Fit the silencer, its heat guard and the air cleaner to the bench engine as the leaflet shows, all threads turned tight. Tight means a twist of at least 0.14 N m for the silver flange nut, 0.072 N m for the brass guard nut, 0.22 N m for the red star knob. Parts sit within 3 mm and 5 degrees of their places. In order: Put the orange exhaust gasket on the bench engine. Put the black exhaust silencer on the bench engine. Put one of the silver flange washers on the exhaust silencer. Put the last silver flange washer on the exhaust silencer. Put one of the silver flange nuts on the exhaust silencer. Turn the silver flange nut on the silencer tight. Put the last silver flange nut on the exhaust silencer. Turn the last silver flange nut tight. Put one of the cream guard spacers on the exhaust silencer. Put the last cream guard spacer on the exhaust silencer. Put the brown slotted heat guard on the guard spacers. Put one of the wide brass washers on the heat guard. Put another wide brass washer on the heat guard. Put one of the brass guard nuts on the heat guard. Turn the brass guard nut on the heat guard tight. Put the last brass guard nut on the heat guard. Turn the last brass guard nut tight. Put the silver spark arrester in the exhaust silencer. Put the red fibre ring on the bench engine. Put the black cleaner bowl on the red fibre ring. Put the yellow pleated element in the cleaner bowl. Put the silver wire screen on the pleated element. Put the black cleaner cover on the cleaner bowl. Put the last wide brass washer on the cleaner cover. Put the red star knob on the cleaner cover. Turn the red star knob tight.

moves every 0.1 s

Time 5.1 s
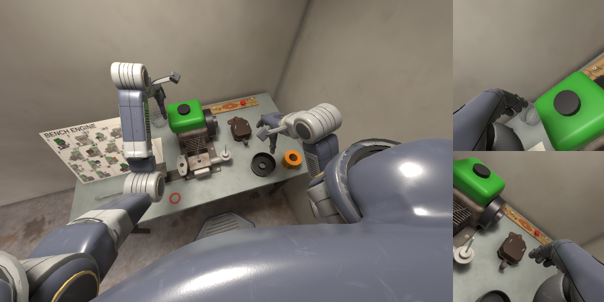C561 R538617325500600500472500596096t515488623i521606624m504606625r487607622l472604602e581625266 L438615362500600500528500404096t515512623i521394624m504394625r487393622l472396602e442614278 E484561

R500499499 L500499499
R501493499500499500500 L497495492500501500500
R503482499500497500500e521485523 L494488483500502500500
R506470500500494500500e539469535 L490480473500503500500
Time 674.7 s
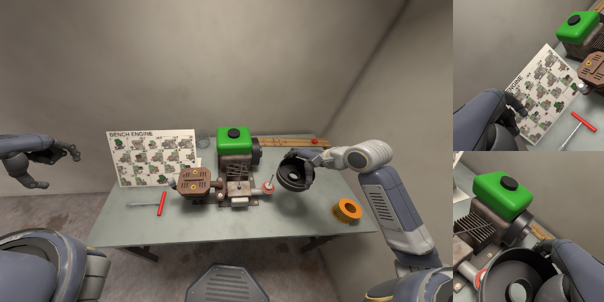C547 R566620333487599497478500597096t515477617i522616619m504616620r488611620l472606601e612610252 L400579303501600500475500403044t515494620i515412622m507456574r490460566l479461559e382589233 E505547

R461494514e494492534
R470502511e493497523
R480508507
R491506502
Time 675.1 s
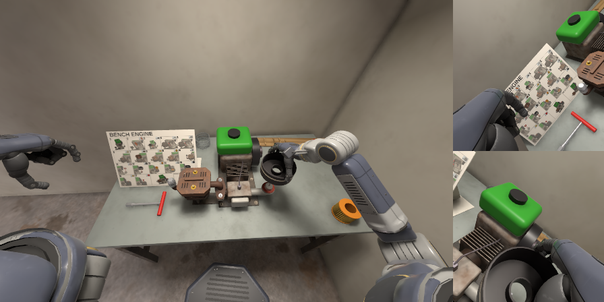C547 R552620339487599497478500598096t515478617i521616618m504617619r488611619l472606601e609608263 L400580303501600499475500403044t515494620i515412622m507456574r490460566l479461559e382589233 E505547

R498501499
hold
R501499499
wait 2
R501499499t497505502m500493502r501495502
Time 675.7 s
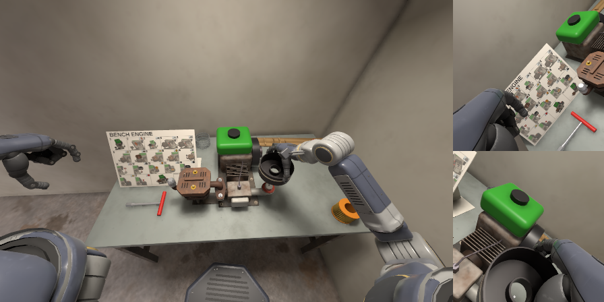C547 R551621339486599497478500598096t515478617i521616618m504617619r488611619l472606601e609609263 L400580303501600500475500403044t515494620i515412622m507456574r490460566l479461559e382589233 E505547

R502499499
hold
hold
hold
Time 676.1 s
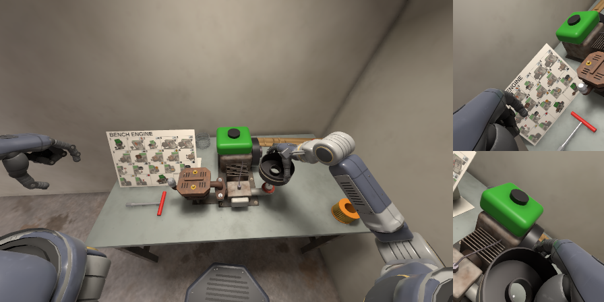C547 R551621339486599497478500598096t515476617i521615619m504616620r488610620l472606601e609609263 L400580303501600500475500403044t515494620i515412622m507456574r490460566l479461559e382589233 E505547

R501508499501499500500
R501518499
R501526499501500500500
R501529499
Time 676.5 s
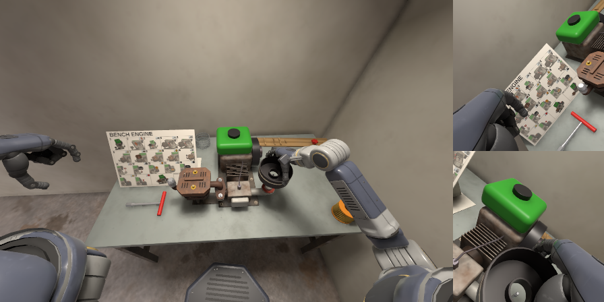C547 R552628339486599498477499597096t515476617i521615619m504616620r488610620l472606601e607613259 L400580303501600500475500403044t515494620i515412622m507456574r490460566l479461559e382589233 E505547

R501529499
R501527499e494511487
R500525499e495509488
R500522499e494508490
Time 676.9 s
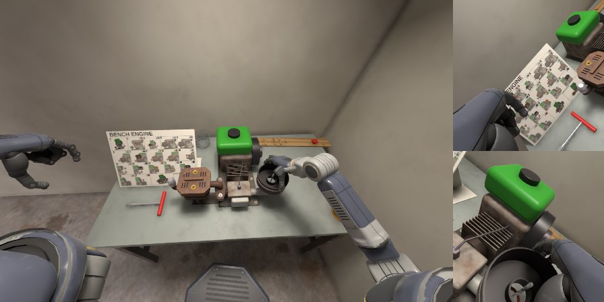C547 R552640339486599498477499597096t515476617i521615619m504615620r488610620l472606601e603619253 L400579303501600500475500403044t515494620i515412622m507456574r490460566l479461559e382589233 E505547

R501519499
R501517499
R501515499
R500512499
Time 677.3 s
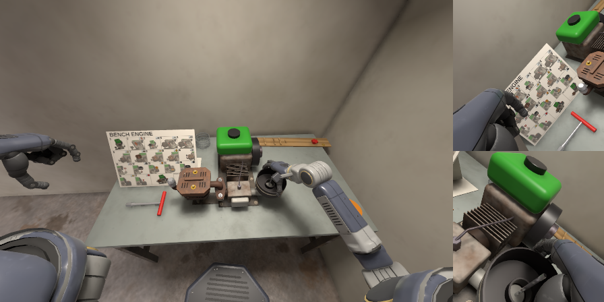C547 R552649339487599498477499597096t515476617i521615619m504615620r488610620l472606601e601622249 L400579303501600500475500403044t515494620i515412622m507456574r490460566l479461559e382589233 E505547

R500510499
R501508499i499492504m501496501
Rt499502501i500497501m500499500r500499500l500501500
Rt500499499i500501499m500501499r500501500
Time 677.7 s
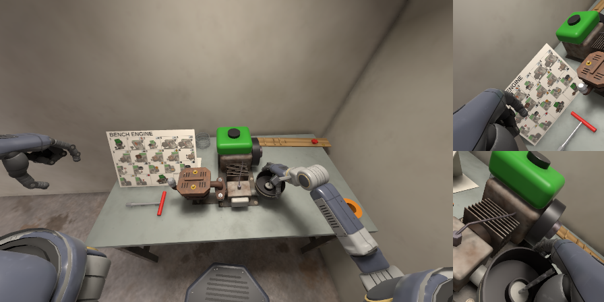C547 R552652339486599498477498597096t515476617i521616619m504616620r488611620l472606601e599623248 L400579303501600500475500403044t515494620i515412622m507456574r490460566l479461559e382589233 E505547

Rt497498498i500502498m500502498r500502499l500502498
R500500499t501497498i500503498m500503498r500503498l500504497
Rt499496497i500504497m500504497r500504497l500505497
Rt500493494i500506495m500507495r500510492l500511491
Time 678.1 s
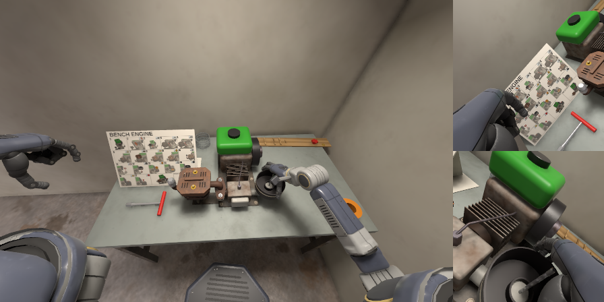C547 R552652339487599498477499597096t515472615i521619616m504619617r487614618l472610598e599623248 L400580303501600500475500403044t515494620i515412622m507456574r490460566l479461559e382589233 E505547

Rt500495496m500505496l499510492
Rt501499499i500503498r500509493l499508493
Rl499504496
hold
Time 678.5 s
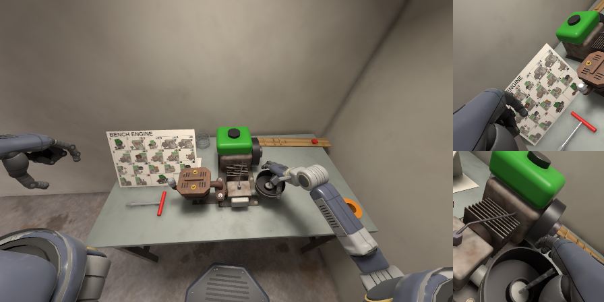C547 R552652339487599498477499597096t515469612i521624612m504624613r487625610l471620590e599623248 L400579303501600500475500403044t515494620i515412622m507456574r490460566l479461559e382589233 E505547

hold
hold
R501485499r500499500
R503472498
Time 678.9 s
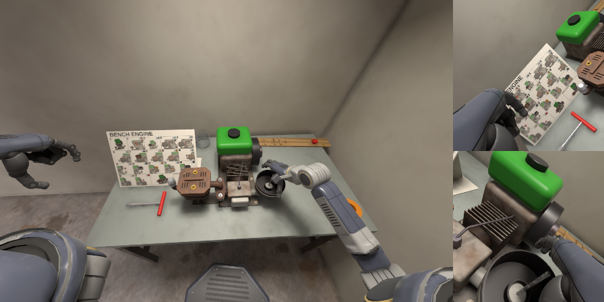C547 R552648339487599498477499597096t515469612i521624612m504624613r487625609l471621589e600623248 L400579303501600500475500403044t515494620i515412622m507456574r490460566l479461559e382589233 E505547

R517469495e515487503
R533473491t500505503i500494504m500496503r500497503l501496504e518487492
R544482487500500499500t500510507i500486509m500488509r500490508l501489510e515490482
R549491486t500512507i500487509r500489508l501489510e511493476
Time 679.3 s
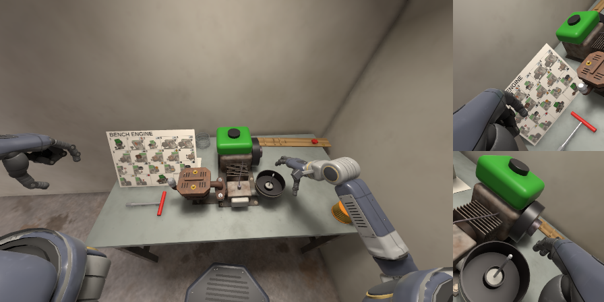C547 R567638335488599499477499597096t515475616i521616618m504618619r487619614l471614595e606618245 L400580303501600500475500403044t515494620i515412622m507456574r490460566l479461559e382589233 E505547

R551497486500500499500i500489507m500488508r500488508l501490508e508495474
R551500486m500494503r500495503l500496502e507495476
R551502486500500499500t500503502m500496502r500495503l500497502
R551504486500500498500t500504502r500498501
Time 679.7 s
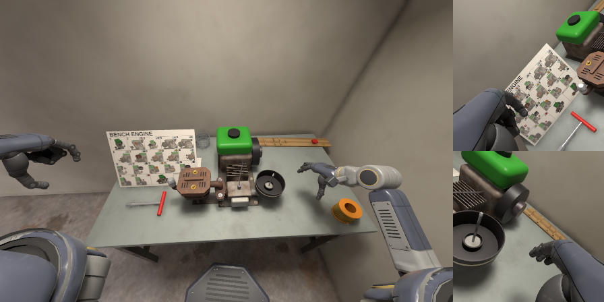C547 R590639329489599499477498597096t515483620i521608623m504609624r487610620l472605602e609616234 L400579303501600500475500403044t515494620i515412622m507456574r490460566l479461559e382589233 E505547

R551505486t500498498i500497501m500498501
R550507486t500498499i499500500m500499500
R549509486500500499500t500503501i500499500m500499500e505493488
R550510486500500498500t500511504i500496501m500497500e506491490
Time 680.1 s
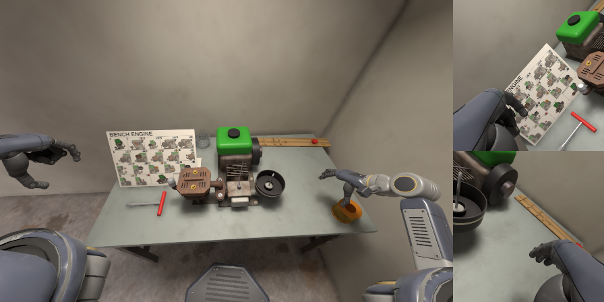C547 R612642324490600499477499597096t515484621i521606624m504608624r488609620l472605602e610614228 L400579303501600500475500403044t515494620i515412622m507456574r490460566l479461559e382589233 E505547

R550512486t500517505i500492503m500496501e505493494
R548515487500500499500t500516503i500493502e504495497
R545518487500500498500t500494499i500505499m500503500e504495499
R540520488
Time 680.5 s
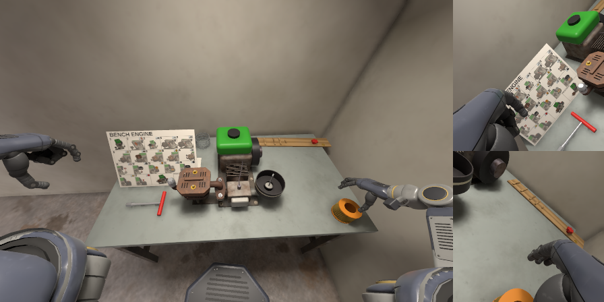C547 R633650318492600499477499597096t515494624i521603625m504606625r488609620l472605602e612611226 L400580303501600500475500403044t515494620i515412622m507456574r490460566l479461559e382589233 E505547

R529521491
R517520495
R507512497
R502504499
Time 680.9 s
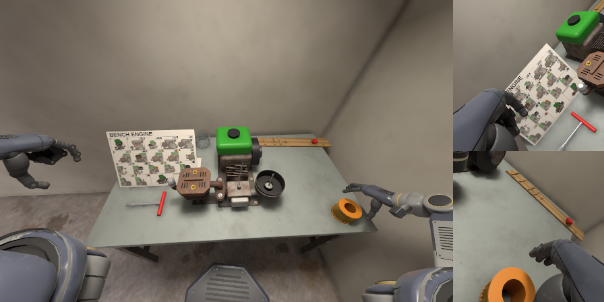C547 R639657316492600499477499597096t515486622i521608623m504608625r488609620l472605602e612612227 L400580303501600500475500403044t515494620i515412622m507456574r490460566l479461559e381589233 E505547

R500500499
hold
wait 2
R499499500 L500500499
hold
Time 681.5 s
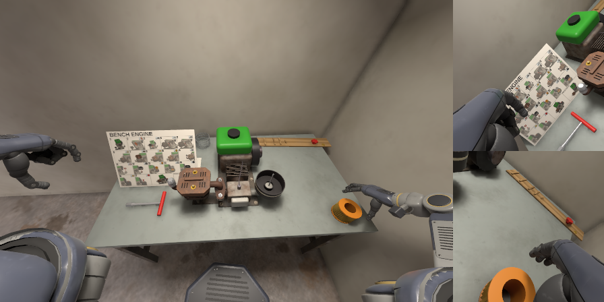C547 R639657316493600499477499597096t515486622i521608623m504608625r488609620l472605602e612612227 L400580303501600500475500403044t515494620i515412622m507456574r490460566l479461559e382589233 E505547

R499499499
hold
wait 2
R499506499
R499513499500501499500
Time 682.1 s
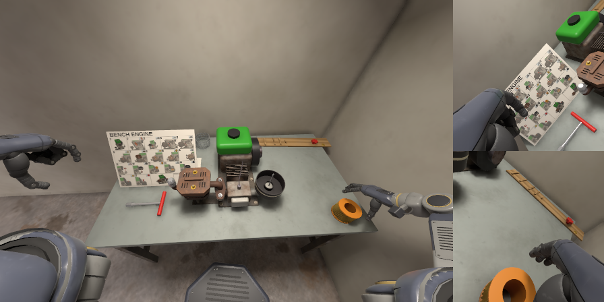C547 R639658316493600499477499597096t515486622i521608623m504608625r488609620l472605602e612612227 L400580303501600500475500403044t515494620i515412622m507456574r490460566l479461559e382589233 E505547

R499516499
R500516498
R500515499
R500514499
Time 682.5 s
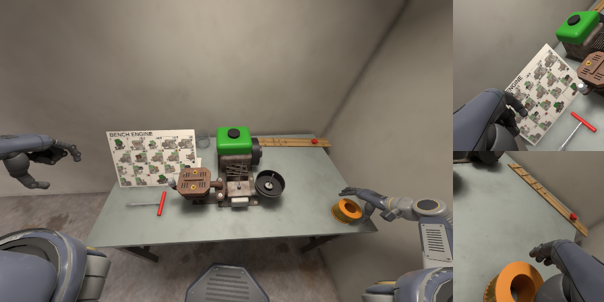C547 R639665316493600499478500598096t515486622i521608623m504608625r488609620l472605602e609615228 L400580303501600500475500403044t515494620i515412622m507456574r490460566l479461559e382589233 E505547

R500511499e500501501
R500508499
R501504499
hold
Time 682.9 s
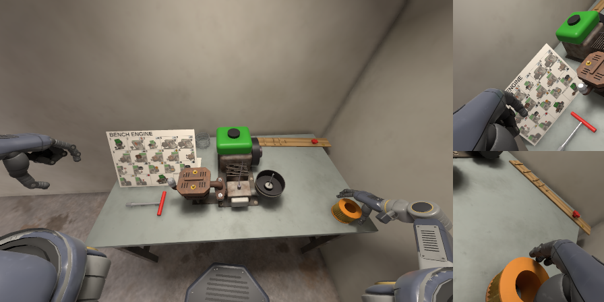C547 R639669316493600499478500598096t515486622i521608623m504608625r488609620l472605602e609615228 L400580303501600500475500403044t515494620i515412622m507456574r490460566l479461559e382589233 E505547

hold
Rt500505502i500495502m500495501r500496501l500496502
Rt500512502i500488502m500487501r500488501l500491505
Rt500512502i500488502l500490505
Rt500507501i500490500m500488500r500488500l500495502
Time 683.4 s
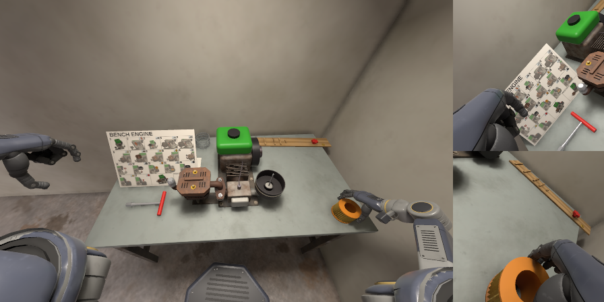C547 R639669316494600499478500598091t515494624i521599626m504600626r488602621l472597606e609615228 L400580303501600500475500403044t515494620i515412622m507456574r490460566l479461559e382589233 E505547

Rt499500500i500496500m500501500r500494500l500497501
Rt500505501i500501500m500501500r500496500
Rt500511502i500500501m500501500
Rt501512502i500498501m500498500
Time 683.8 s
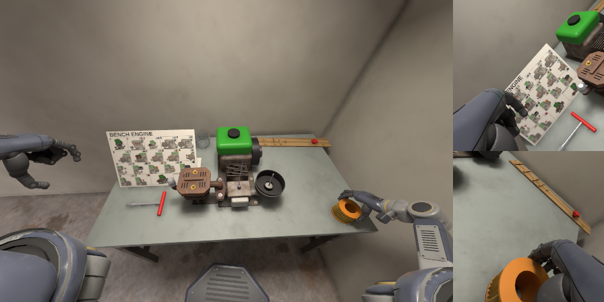C547 R639669316494600499478500598086t515496625i521596625m504598626r488593621l472593607e609615228 L400580303501600500475500403044t515494620i515412622m507456574r490460566l479461559e382589233 E505547

Rt500508501i500495501
Rt500506500i500494501m500496500
hold
hold
hold
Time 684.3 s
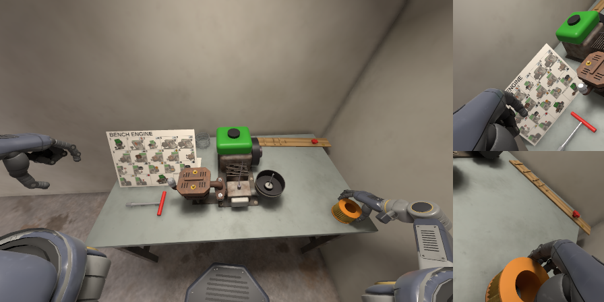C547 R639669316494600499478500598084t515498624i521596626m504598625r488593621l472593607e609615228 L400580303501600500475500403044t515494620i515412622m507456574r490460566l479461559e382589233 E505547

R499493499t500508501m500496500r500498500
R499485499
R499477499
R498470500
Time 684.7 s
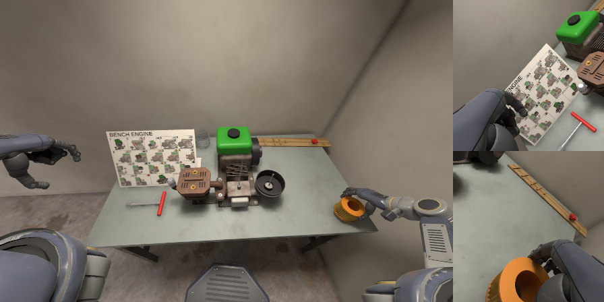C547 R639661316494600499478500598083t515498625i521596626m504597625r488591621l472593607e610614227 L400580303501600500475500403044t515494620i515412622m507456574r490460566l479461559e382589233 E505547

R493462501e509489496
R486458503e510488496
R478457505e508490497
R471457506
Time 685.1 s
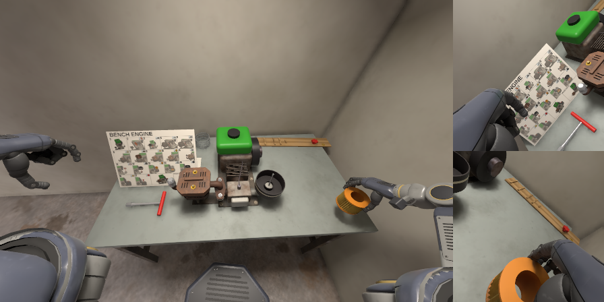C547 R631643318494600499478500598083t515498625i521596626m504597625r488591621l472593607e613610225 L400580303501600500475500403044t515494620i515412622m507456574r490460566l479461559e382589233 E505547

R465460508
R461464509
R459468510e508492508
R457471510e508491511
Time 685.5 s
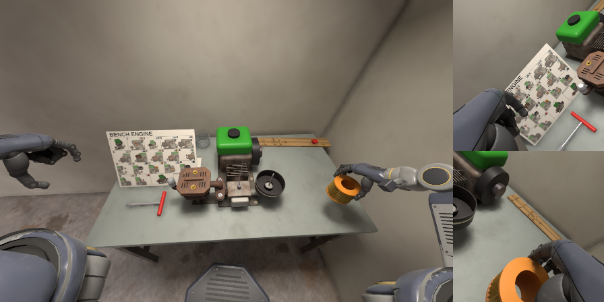C547 R614628323494600499478500598083t515499625i521596626m504597625r488591621l472593607e616606227 L400579303501600499475500403044t515494620i515412622m507456574r490460566l479461559e382589233 E505547

R454475510e507492516
R453477511
R452480511
R452482512
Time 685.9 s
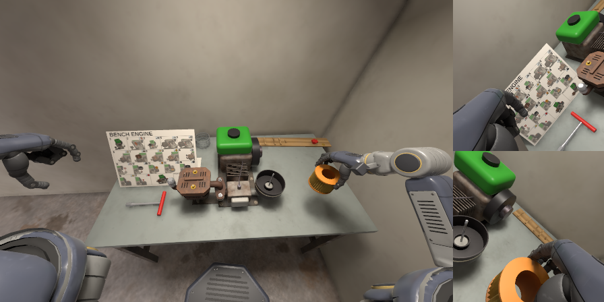C547 R593618328494600499478500598083t515499625i521596626m504597625r488591621l472593607e619603236 L400579303501600500475500403044t515494620i515412622m507456574r490460566l479461559e382589233 E505547

R451484512e505489531
R450486512e504487534
R450489512
R450491512
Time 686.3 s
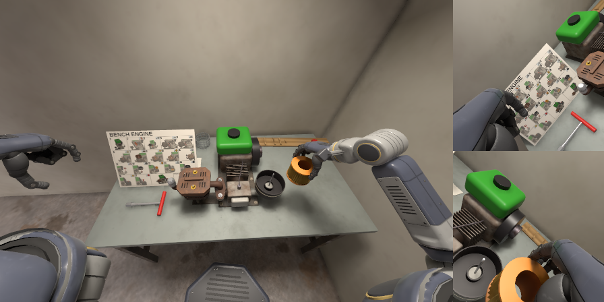C547 R570613334494600499478500598083t515499625i521596626m504597625r488591621l472593607e620599251 L400579303501600500475500403044t515494620i515412622m507456574r490460566l479461559e382589233 E505547

R451495511500500501500
R454500510e490493537
R465506508
R478509505
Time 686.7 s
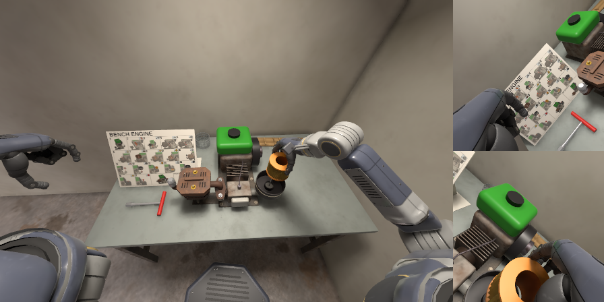C547 R554613338494600498478500598083t515499625i521596626m504597625r488591621l472593607e616596266 L400579303501600499475500403044t515494620i515412622m507456574r490460566l479461559e382589233 E505547

R490507501
hold
hold
hold
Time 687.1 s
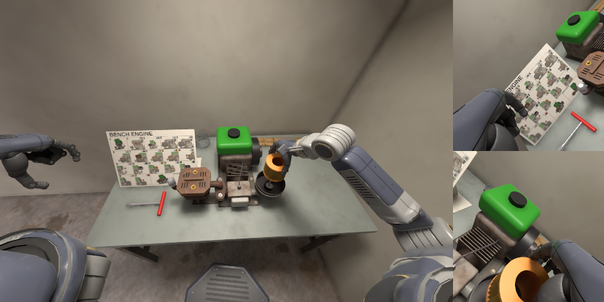C547 R551615338493600498478500598083t515499625i521596626m504597625r488591621l472593607e615597268 L400579303501600500475500403044t515494620i515412622m507456574r490460566l479461559e382589233 E505547

hold
hold
R501499499
R502499499
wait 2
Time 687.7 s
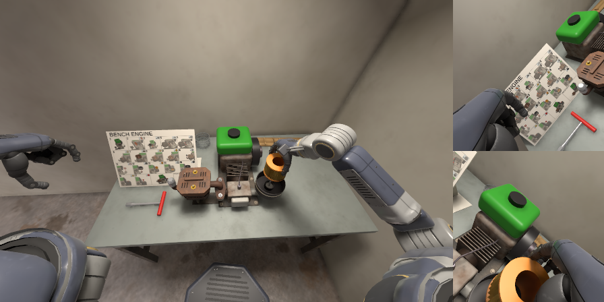C547 R551615339493600498478500598083t515499625i521596626m504597625r488591621l472593607e615597267 L400579303501600500475500403044t515494620i515412622m507456574r490460566l479461559e382589233 E505547

hold
R501508499501499501500
R502518500501499502500
R502525499
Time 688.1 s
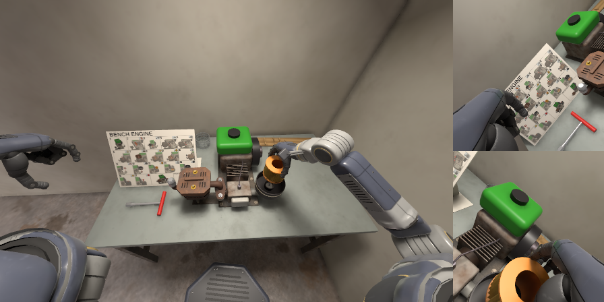C547 R552620339492600499477499597083t515499625i521596626m504597625r488591621l472593607e615601265 L400579303501600500475500403044t515494620i515412622m507456574r490460566l479461559e382589233 E505547

R502528499
R500528499e496513487
R500526499e496511488
R500524499e495511489
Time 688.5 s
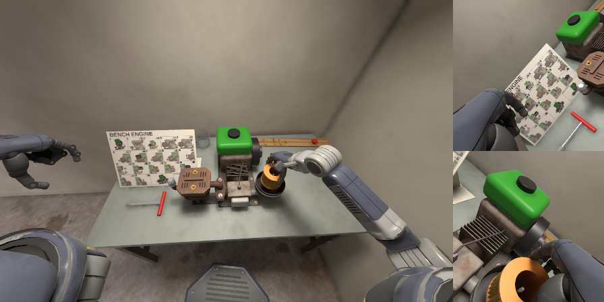C547 R552632339491600499477499597083t515499625i521596626m504597625r488591621l472593607e612607259 L400580303501600500475500403044t515494620i515412622m507456574r490460566l479461559e382589233 E505547

R501522499e495510491
R501519499e496509492
R501516499e496508493
R500514499e497506494
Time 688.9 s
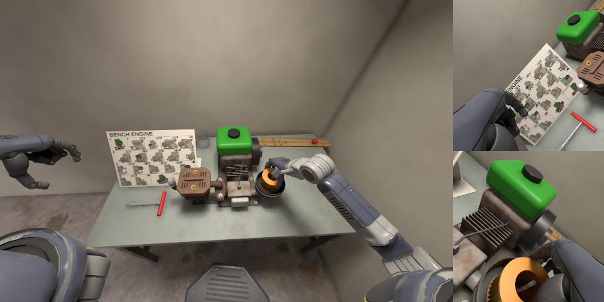C547 R552642339491600499477499597083t515499625i521596626m504597625r488591621l472593607e610611255 L400580303501600500475500403044t515494620i515412622m507456574r490460566l479461559e382589233 E505547

R500512499
R501509499
R501508499t501506501i499496500m500497500
R500504499t500502500i500499500m500499500
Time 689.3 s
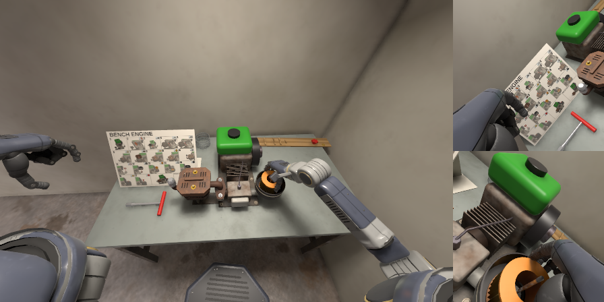C547 R552646339491600499477499597084t516498625i521596626m504597625r488591621l472593607e609613253 L400580303501600500475500403044t515494620i515412622m507456574r490460566l479461559e382589233 E505547

Rt500499500i500501500m500501500r500501500l500501500
Rt500498500i500503500m500503500r500503500l500502499
Rt500497500i500504500m500504500r500504500l500503499
Rt500496500i500504500m500505500r500505500l500504498
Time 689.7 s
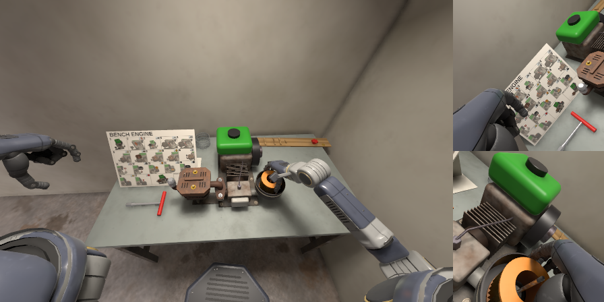C547 R552646339492600499477499597089t516496624i521599625m504600625r488594621l473594607e609613253 L400580303501600500475500403044t515494620i515412622m507456574r490460566l479461559e382589233 E505547

Rt500493499i500505499m500505500r500512500l500511495
Rl500508496
Ri500503499m500502500l499507496
Rl499503498
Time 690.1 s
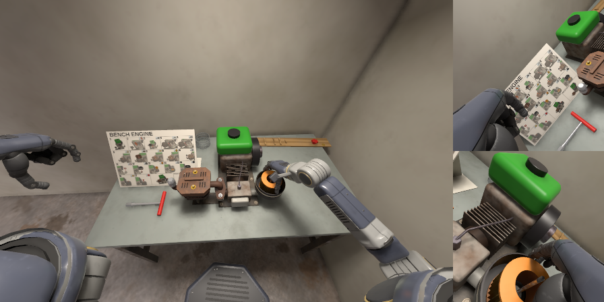C547 R552646339492600499477499597096t515489623i521604624m504605625r488605621l472602603e609613253 L400580303501600500475500403044t515494620i515412622m507456574r490460566l479461559e382589233 E505547

hold
hold
R501488499
R500475499500499500500
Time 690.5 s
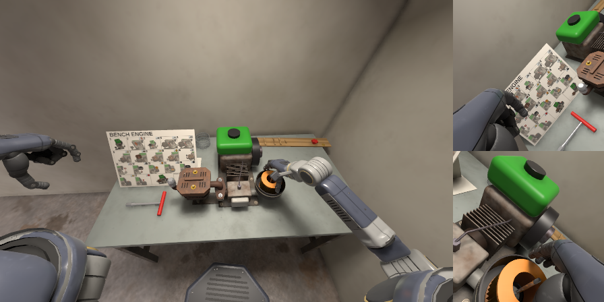C547 R552642339492600499477499597096t515489623i521605624m504605625r488606621l473601604e609613254 L400580303501600500475500403044t515494620i515412622m507456574r490460566l479461559e382589233 E505547

R496465500500495499500
R491459501500490499500e511475526
R483459503501487498500e508472531
R476463504501485498500e502473534
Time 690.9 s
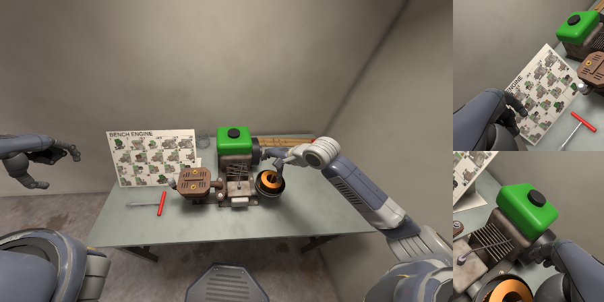C547 R546625340494600499462499592096t515489623i521605624m504605625r488606621l473601604e613603264 L400580303501600500475500403044t515494620i515412622m507456574r490460566l479461559e382589233 E505547

R471468505501484498500
R469473506501485498500
R466477506501485499500
R463481507501485499500
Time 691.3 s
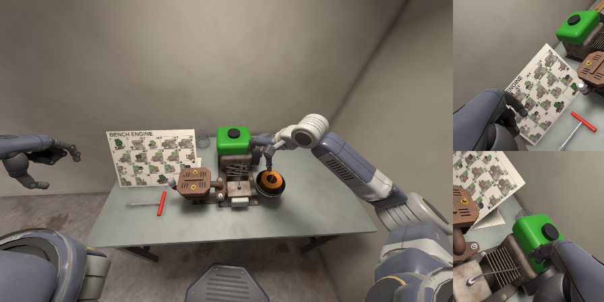C547 R531614343497600499441499580096t515489623i521605624m504605625r488606621l473601604e609593280 L400580303501600500475500403044t515494620i515412622m507456574r490460566l479461559e382589233 E505547

R460486507501486498500e479482533
R460491507501487499500e477484530
R467499506501489499500
R476505504501493500500
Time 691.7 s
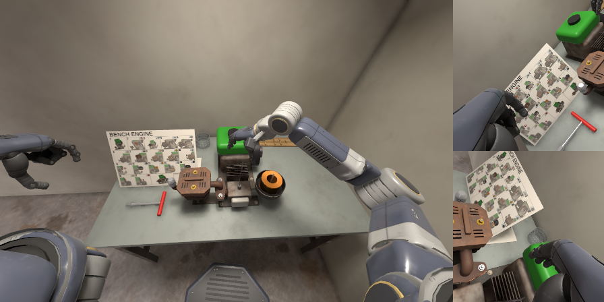C547 R515611346500600499427501568096t515489623i521605624m504605625r488606621l473601604e600587293 L400580303501600500475500403044t515494620i515412622m507456574r490460566l479461559e382589233 E505547

R488505502501497500500
R498502500
hold
hold
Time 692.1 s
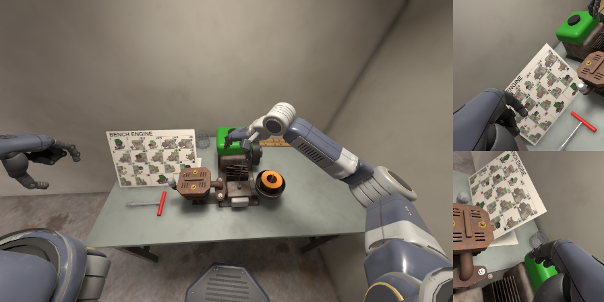C547 R513612347500600500426500567096t515489623i521605624m504605625r488606621l473601604e597587294 L400579303501600500475500403044t515494620i515412622m507456574r490460566l479461559e382589233 E505547

hold
B504500507
B510500518
B516500531
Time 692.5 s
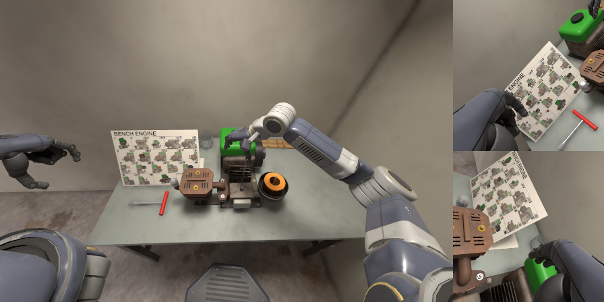C547 R513612348500600500426500567096t515489623i521605624m504605625r488606621l473601604e598587293 L400579304501600500475500403044t515494620i515412622m507456574r490460566l479461559e382589235 E505547

B522500542
B528501553
B533501561
B536501567
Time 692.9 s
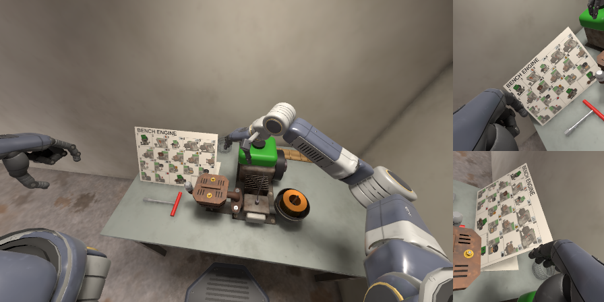C547 R513612347500600500426500567096t515489623i521605624m504605625r488606621l473601604e599587290 L400579303501600500475500403044t515494620i515412622m507456574r490460566l479461559e382589235 E505547

B537502571
R500499498 B538502574
B539502574
B538502571
